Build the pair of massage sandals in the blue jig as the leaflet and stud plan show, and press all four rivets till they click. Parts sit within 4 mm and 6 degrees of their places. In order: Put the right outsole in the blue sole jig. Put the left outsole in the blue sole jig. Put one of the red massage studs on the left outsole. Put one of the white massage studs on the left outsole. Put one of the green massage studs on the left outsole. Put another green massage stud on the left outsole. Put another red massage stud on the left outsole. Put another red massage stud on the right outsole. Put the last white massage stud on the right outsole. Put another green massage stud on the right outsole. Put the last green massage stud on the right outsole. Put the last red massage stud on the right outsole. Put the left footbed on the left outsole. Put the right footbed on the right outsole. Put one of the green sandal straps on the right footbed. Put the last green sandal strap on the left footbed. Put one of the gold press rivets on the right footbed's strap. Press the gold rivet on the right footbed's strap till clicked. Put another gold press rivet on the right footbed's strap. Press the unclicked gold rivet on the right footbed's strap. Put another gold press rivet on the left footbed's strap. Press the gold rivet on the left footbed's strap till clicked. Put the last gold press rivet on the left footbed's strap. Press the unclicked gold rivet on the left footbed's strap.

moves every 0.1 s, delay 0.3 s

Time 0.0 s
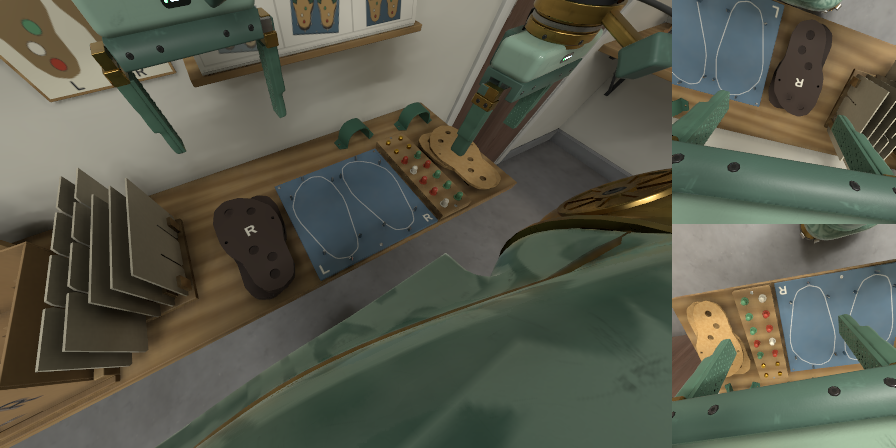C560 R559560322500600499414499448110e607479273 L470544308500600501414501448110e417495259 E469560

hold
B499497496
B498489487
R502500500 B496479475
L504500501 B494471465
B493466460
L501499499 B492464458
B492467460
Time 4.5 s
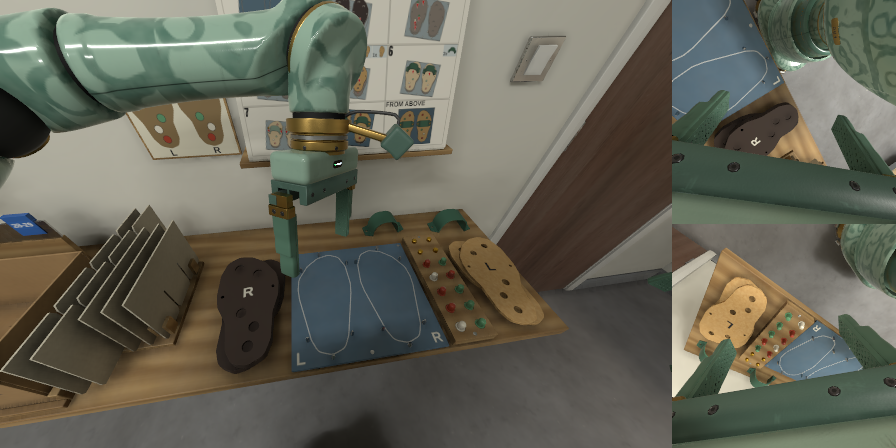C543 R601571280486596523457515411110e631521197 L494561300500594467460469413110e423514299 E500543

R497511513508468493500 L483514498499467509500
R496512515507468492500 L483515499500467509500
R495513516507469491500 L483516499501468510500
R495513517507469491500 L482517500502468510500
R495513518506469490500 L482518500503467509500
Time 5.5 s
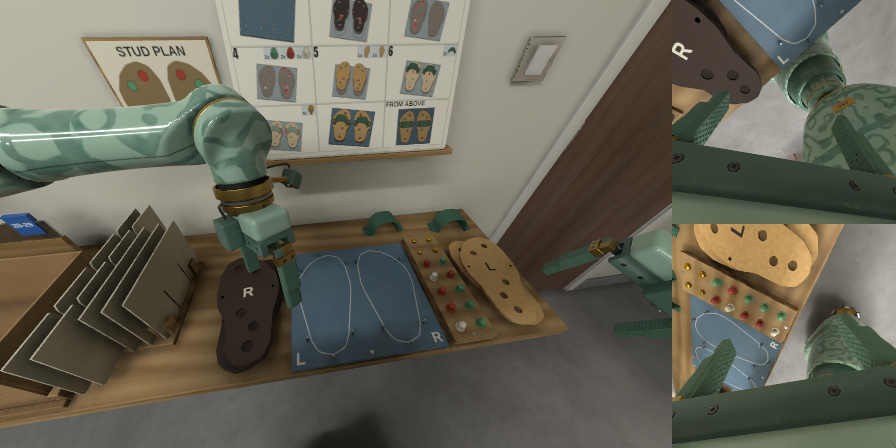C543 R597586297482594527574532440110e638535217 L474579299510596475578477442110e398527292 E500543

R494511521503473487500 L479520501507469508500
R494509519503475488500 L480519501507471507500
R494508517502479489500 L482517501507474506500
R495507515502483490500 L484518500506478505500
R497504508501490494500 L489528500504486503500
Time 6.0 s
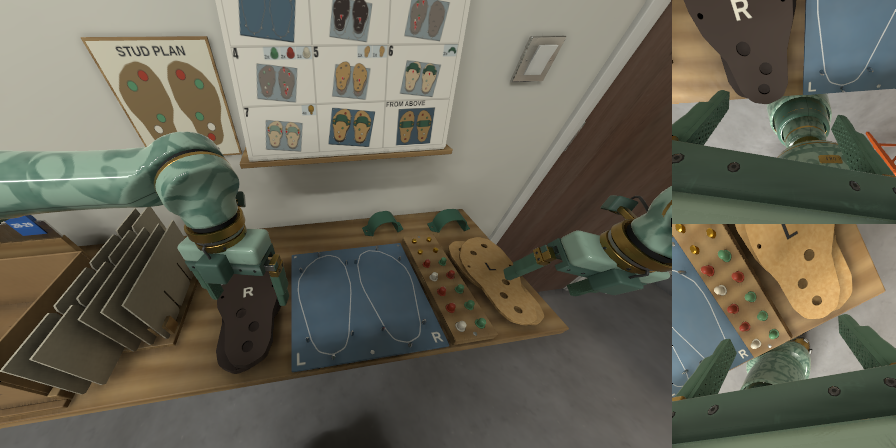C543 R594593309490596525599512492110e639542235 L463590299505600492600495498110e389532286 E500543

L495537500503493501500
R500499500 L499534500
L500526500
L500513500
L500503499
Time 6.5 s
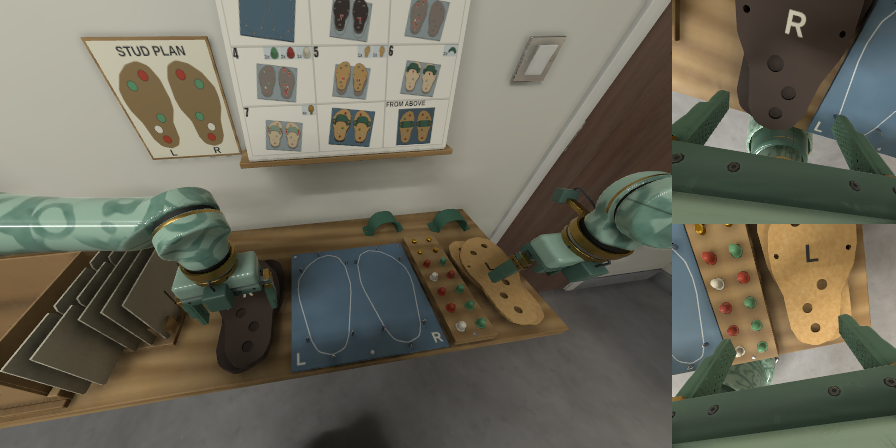C543 R592596314496597525599500514110e637544242 L457606300501600501596499527110e386541284 E500543

hold
hold
hold
hold
R500499499 L500499500
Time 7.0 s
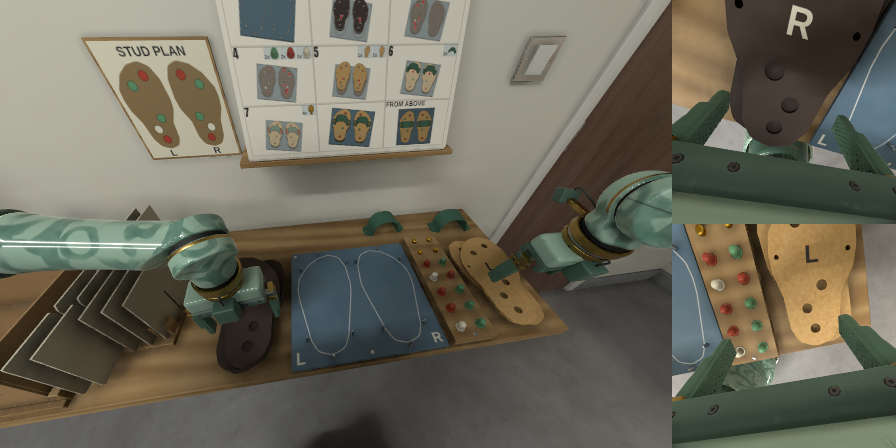C543 R592596314496597525599501513110e637544242 L457611300501600501597499526110e387543284 E500543

R501499498
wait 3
L500512497
L499524494499500500500
L499524496
L500519499
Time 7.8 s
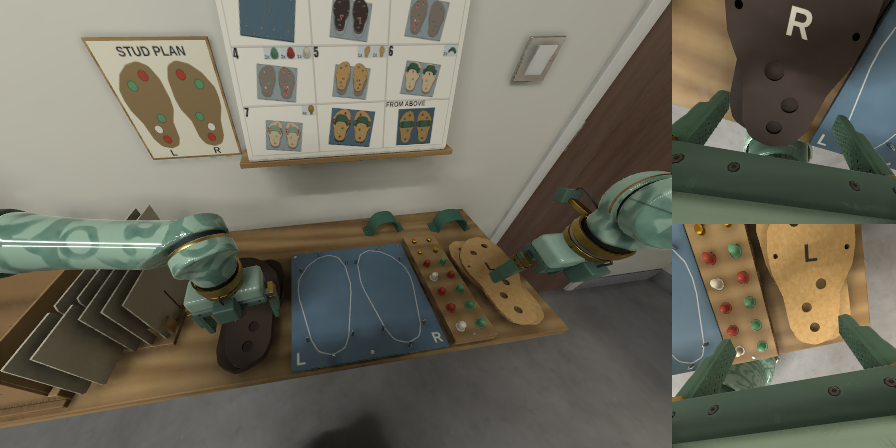C543 R592596314496597525599501513110e637544241 L457611300501600501597499526110e387544284 E500543

L500510499
hold
L500500499
hold
hold
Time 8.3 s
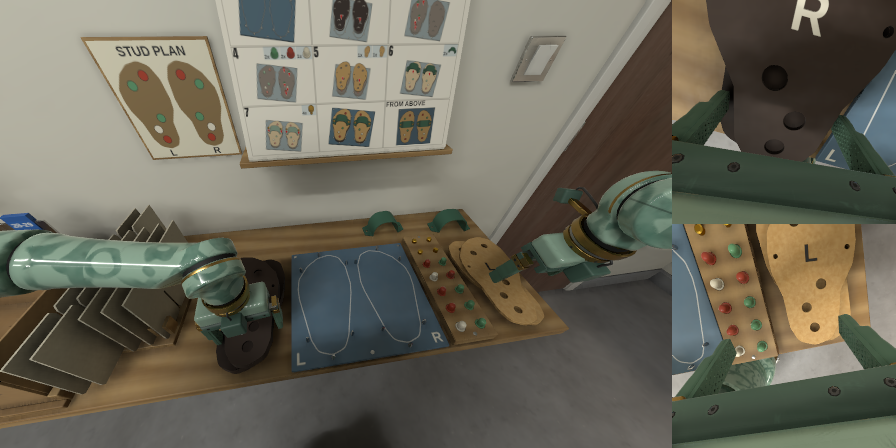C543 R592596314496597525599501513110e637544241 L456621298500600500597500526110e387549284 E500543

hold
L500499500500500500460
L500499500500500500460
L500500500500500500490
L500500499500500500490
L506493500500501500490
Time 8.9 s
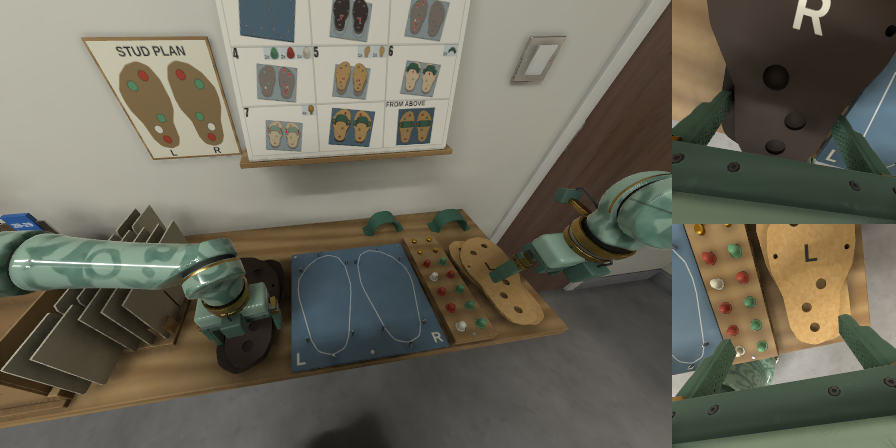C543 R592596314496597525599501513110e638544241 L456622298501600500597500526101e387549284 E500543

L517482502500501500490
L531481505501501500490
L545489508501502500490
R500500500 L552497509500503500490
L554500509
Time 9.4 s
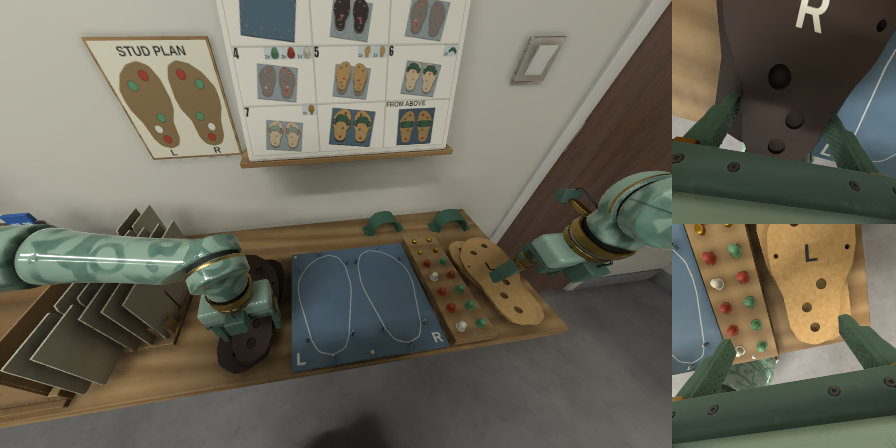C543 R592595314496597525599501513110e638544241 L462617299501600500597499525088e394547290 E500543

L555500509501502500500
L555499509501503500500
L555499509501503499500
L555499509501502499500
L555499509501502499500
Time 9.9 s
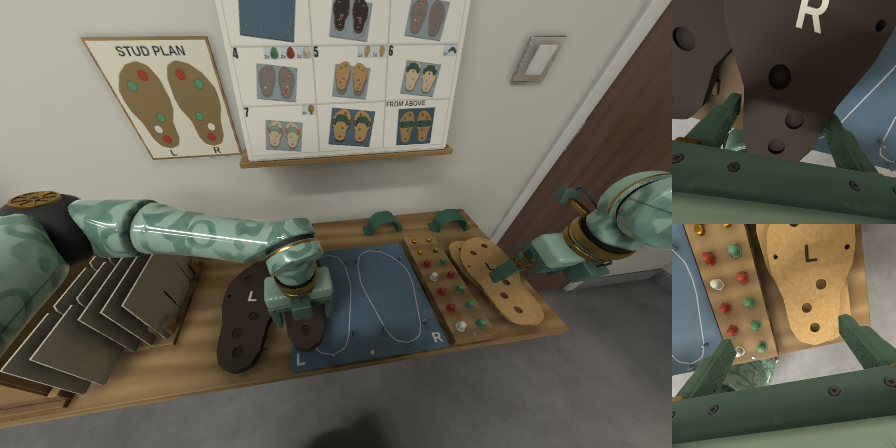C543 R592596314496597525599500513110e637544241 L491616304499600500598501521087e423549303 E500543

L555500509501502499500
L553500509501502499500
L550501509501502499500
L541505507502502499500
L527511505
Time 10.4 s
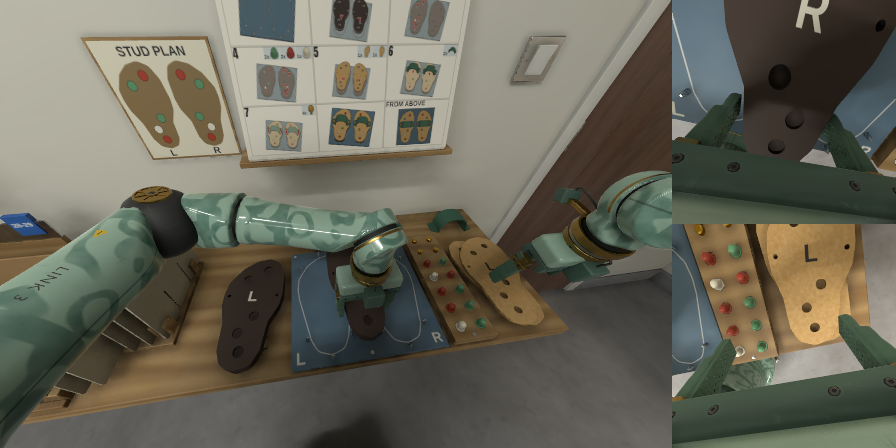C543 R592596314496597525599501513110e637544241 L521616308500600499599501517087e453550303 E500543

L514511504501501499500
hold
L500501501
hold
hold
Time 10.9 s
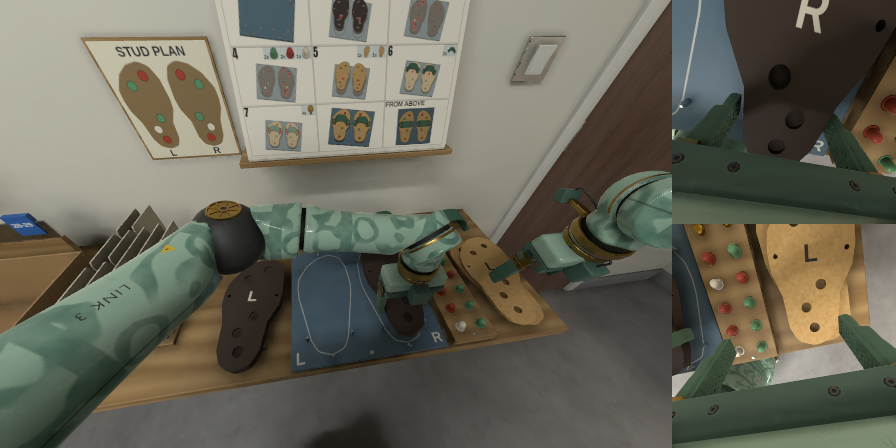C543 R592596314496597525599501513110e637544241 L538620311500600500599500514087e467553299 E500543

L499503499501500500500
L498507497
L498508498501500500500
L499507499
L500507500
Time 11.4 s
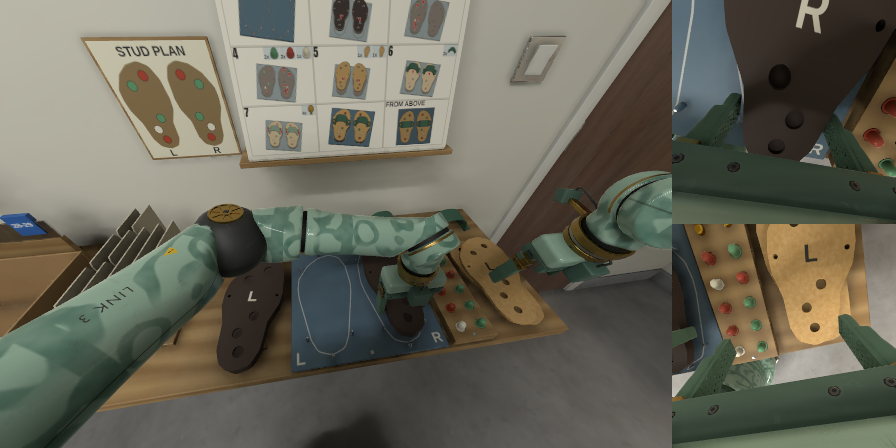C543 R592596314496597525599501513110e637544241 L537622311501600500599499514087e466554299 E500543

L500507500
L500507499
L500506499
L500503500
hold
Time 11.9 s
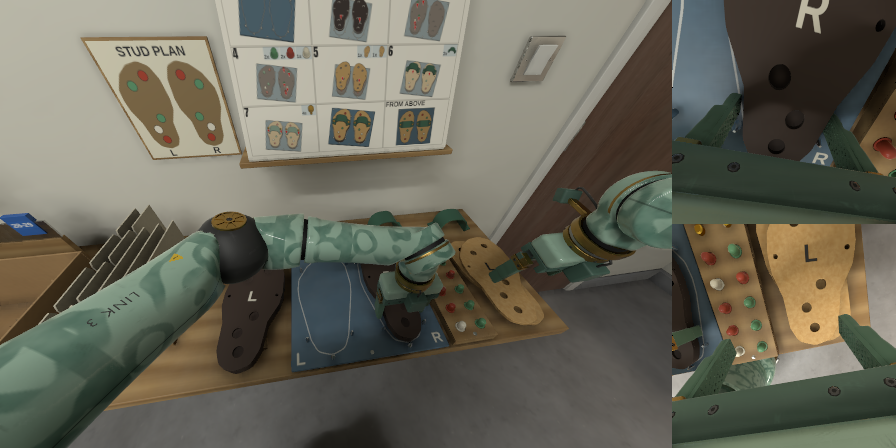C543 R592596314496597525599501513110e637544241 L537626311501600501599499514087e467556299 E500543

hold
L500501500500500500523
hold
hold
hold
L499489499
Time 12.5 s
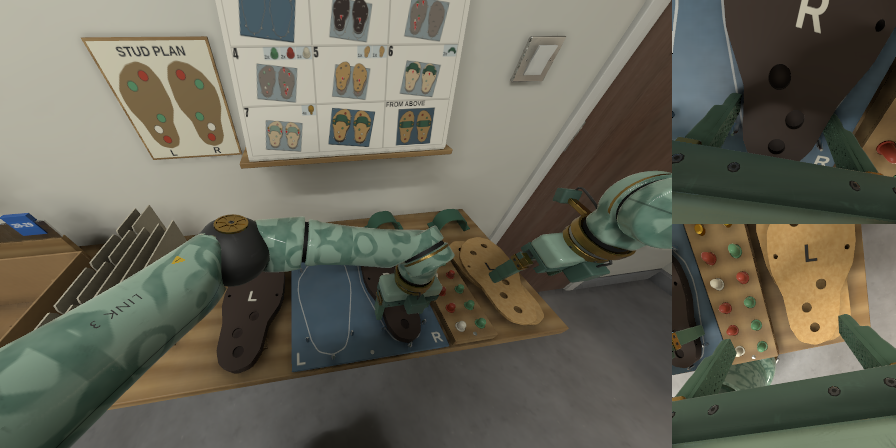C543 R592596314496597525599501513110e637544241 L537627311501600501599499514107e467557298 E500543

L499472499
L489466498
L472473495500501500500
L457484493500502500500
L448494491500502501500
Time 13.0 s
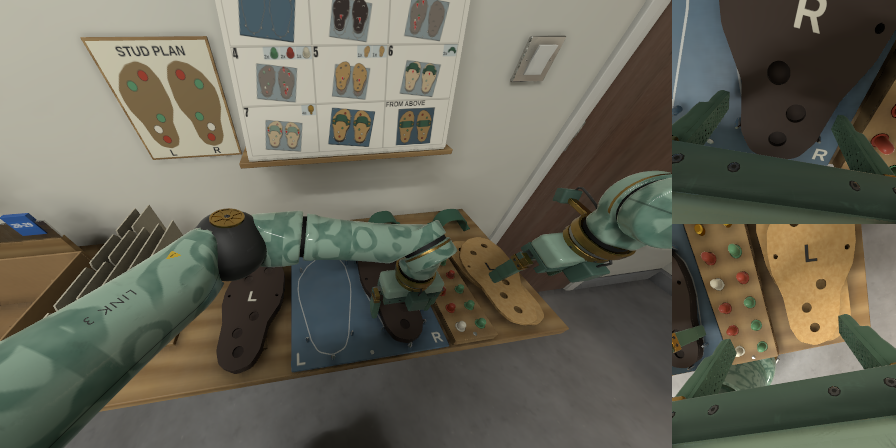C543 R592596314496597525599501513110e637544241 L537620311501600501599499514110e464551301 E500543

L446500490499502501500
L446501490499502501500
L445501491499502501500
L445501491499502501500
L445502490499502501500
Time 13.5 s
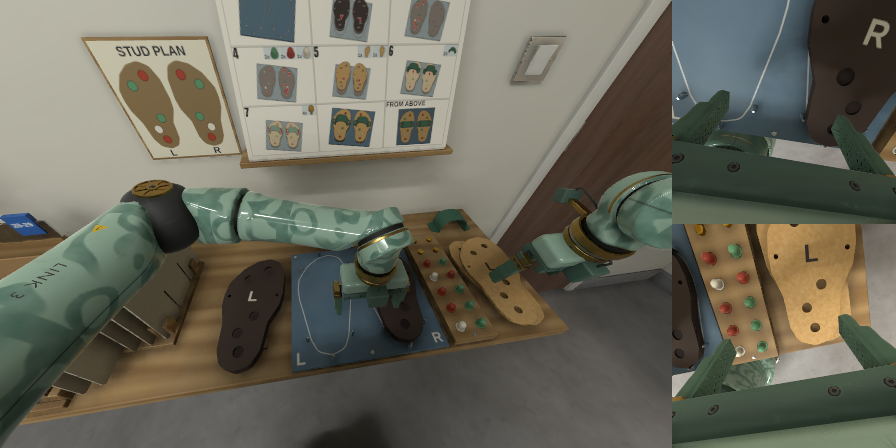C543 R592596314496597525599501513110e637544241 L512614307501600502599499510110e437547305 E500543

L446502490500502501500
L446501490500503501500
L445501490
L447501491499502500500
L450501491499502500500
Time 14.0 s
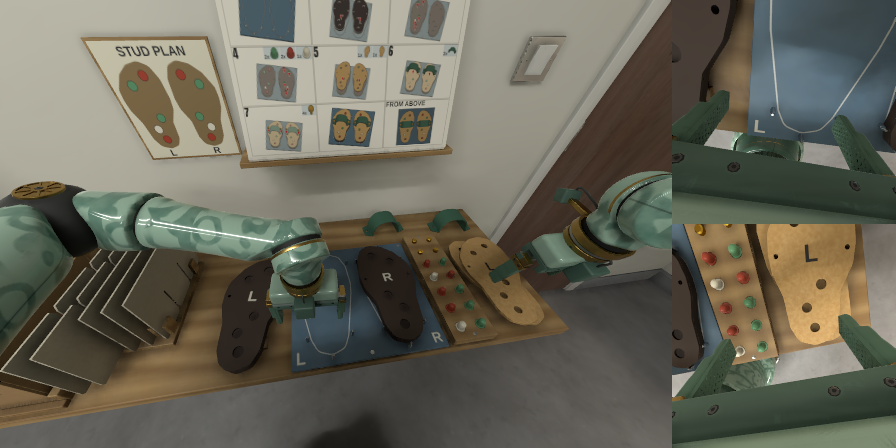C543 R592596314496597525599501513110e637544241 L482615302501600502600499506110e408545298 E500543

L458502492499502501500
L468505493
L480505496
L492502498
hold
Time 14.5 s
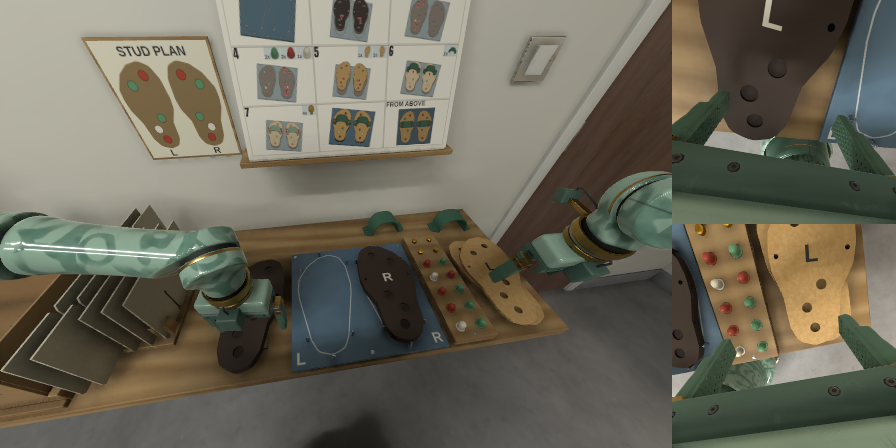C543 R592596314496597525599501513110e638544241 L456615298501600501600499503110e385544283 E500543

hold
hold
L499511500
L498522501
L498523501
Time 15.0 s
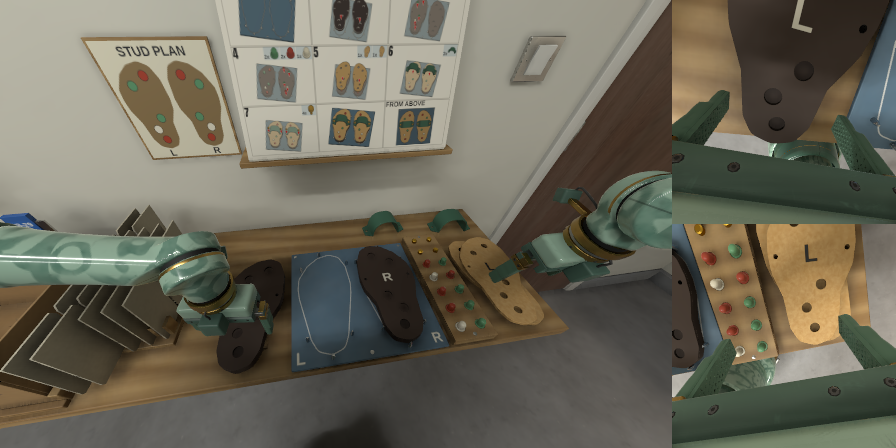C543 R592596314496597525599501513110e637544241 L453616297500600501600500502110e384544282 E500543

L499519500
L500511500
hold
hold
hold
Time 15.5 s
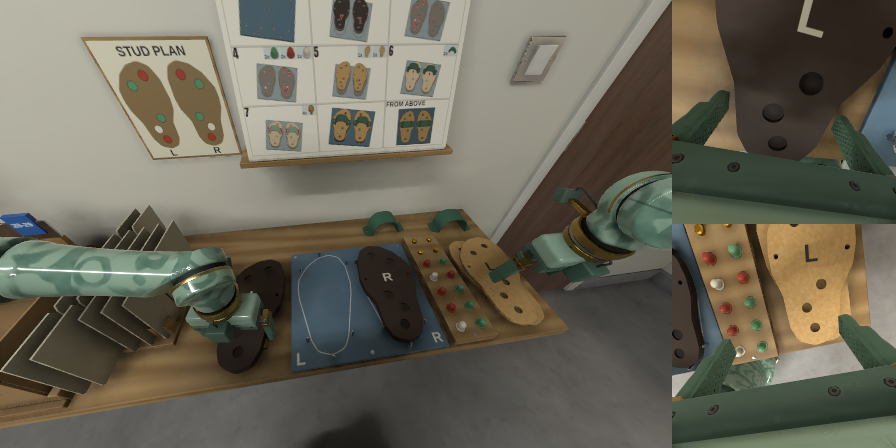C543 R592596314496597525599501513110e638544241 L452626297500600501600500503110e385549282 E500543

L500499500500501500460
L500499500500501500460
L500500499500500500460
L500500499500500500490
L500490499500500500490
L501474500500500500490
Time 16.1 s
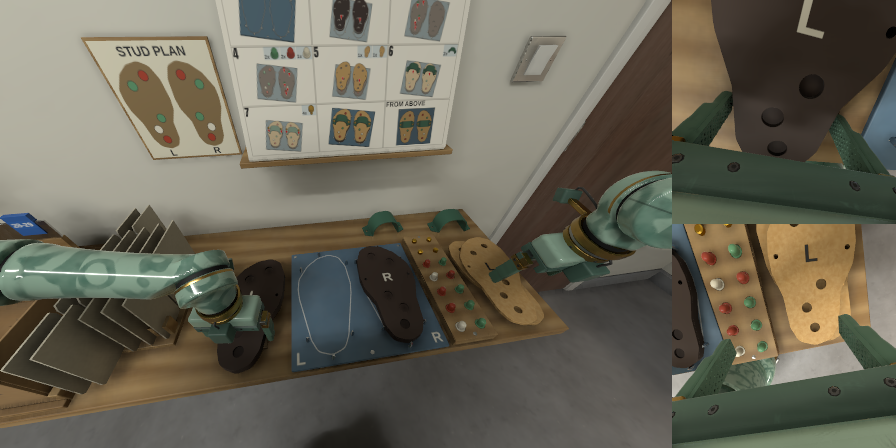C543 R592596314496597525599501513110e637544241 L452627298500600501600500502099e385549282 E500543

L512471502500499500490
L530480505500497500490
L543490508500497500490
L548497509500497500490
L549500508501496500500
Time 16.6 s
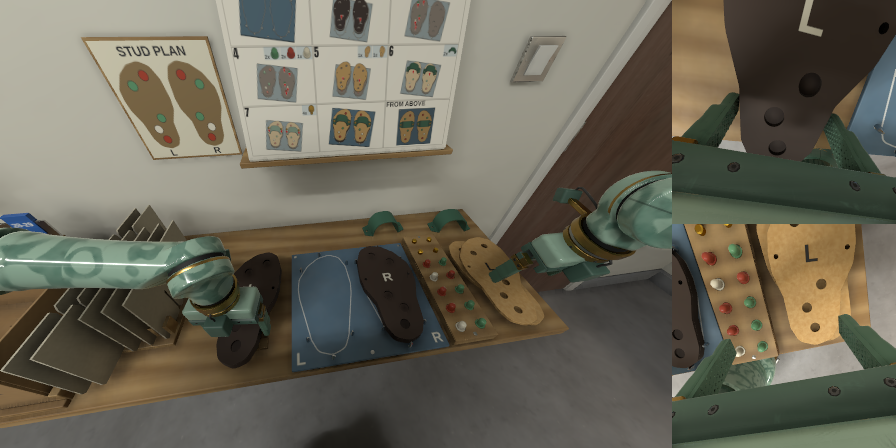C543 R592595314496597525599501513110e638544241 L456618298500600501600500503090e389545286 E500543

L549501508501496499500
L547502508501496499500e544504518
L543503508501497499500
L534506506501498499500
L522511504501498500500
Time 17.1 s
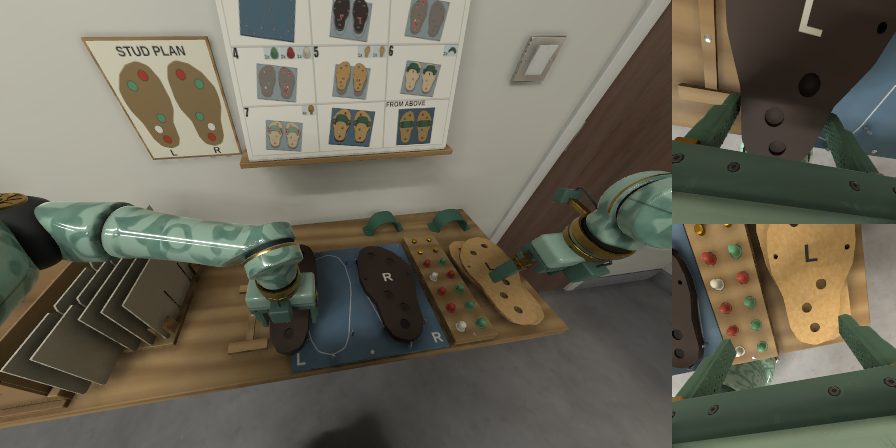C543 R592596314496597525599501513110e637544241 L483617303500600500599500510088e414548300 E500543

L511511502
L504506501
hold
hold
L500503499
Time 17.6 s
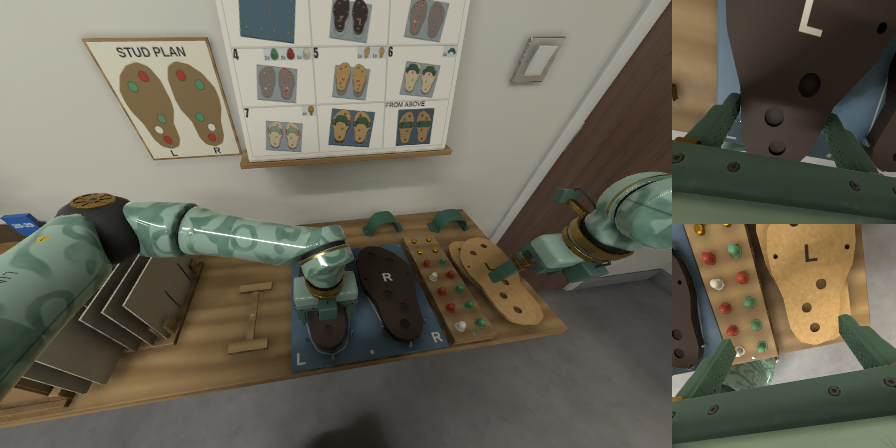C543 R592596314496597525599501513110e637544241 L496622305500600501599500514088e426552303 E500543

L500507499501500499500
L500508499
L500508499
L500508500
L500507500
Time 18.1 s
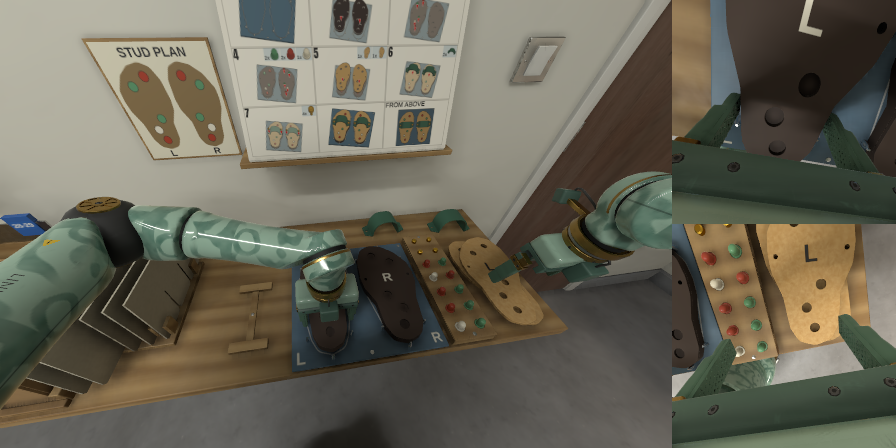C543 R592596314496597525599501513110e637544241 L497624305501600501599499514088e425554303 E500543

L500504500
hold
hold
R485509498500499500460 L500501500500500500522
R470519497500499500460e496507517 L500498500
